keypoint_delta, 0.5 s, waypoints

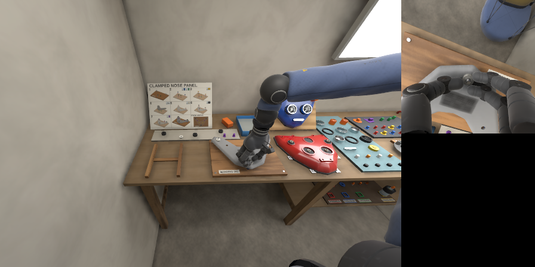R 233 535 440, 0 100 -1, -94 0 -33, 11, tips 0 -20 158, 15 17 161, -15 9 161. Base. Camera 600, 0 64 77, 100 0 0

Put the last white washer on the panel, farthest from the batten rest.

R483482511515501506484501495t500495500i500507499m500515500 B500500500
